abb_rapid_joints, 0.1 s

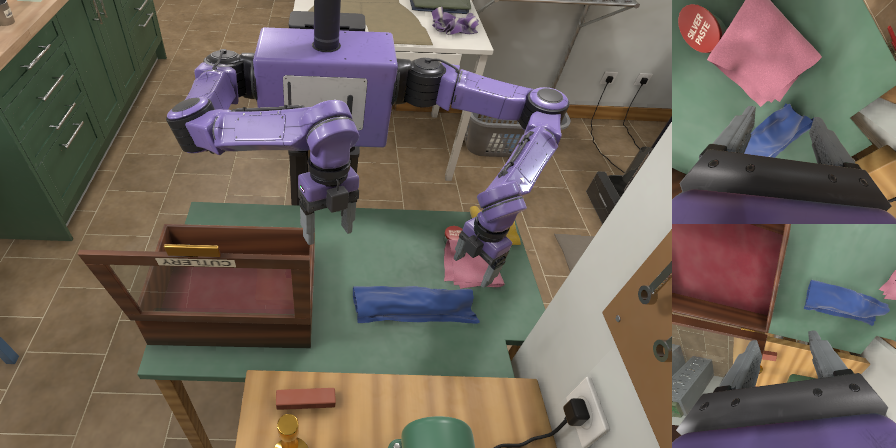R joints 99 7 109 68 -43 -138 88, 548 15 284, 11 1 -99, -42 91 -4, 67. L joints 93 73 85 107 -56 -106 11, 477 349 92, 0 -1 -100, 83 55 -1, 77. Torso joints 758. Base. Camera 1131 8 931, -68 2 -73, -1 100 4
T_ROB_R: MoveAbsJ [98.9,6.5,108.7,67.7,-42.5,-137.6,88.1], vmax, fine, tool0;
T_ROB_R: g_MoveTo 67.0;
T_ROB_L: MoveAbsJ [92.9,72.7,84.5,107.0,-56.2,-105.6,11.0], vmax, fine, tool0;
T_ROB_L: g_MoveTo 77.1;
Set_torso [758.3];
Set_base [0.0,0.0,0.0];

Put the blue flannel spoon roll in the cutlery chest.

T_ROB_R: MoveAbsJ [94.6,3.1,110.9,67.3,-46.2,-138.3,78.3], vmax, fine, tool0;
T_ROB_R: g_MoveTo 71.0;
T_ROB_L: MoveAbsJ [92.5,70.8,85.1,104.7,-56.2,-105.9,4.8], vmax, fine, tool0;
Set_torso [756.2];
